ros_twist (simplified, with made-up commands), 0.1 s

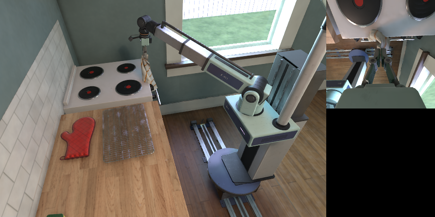R 612 -509 1109, 8 0 -100, 0 -100 0, 2. Base. Camera 710 816 1788, -12 -73 -67, -98 19 -3

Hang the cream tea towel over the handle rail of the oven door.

twist: {linear: {x: 0.004, y: 0.073, z: -0.030}, angular: {x: 0.13, y: -0.24, z: -0.52}}
gripper: {position: 0.004}
cmd_vel: {linear: {x: 0.000, y: 0.000}, angular: {z: 0.00}}
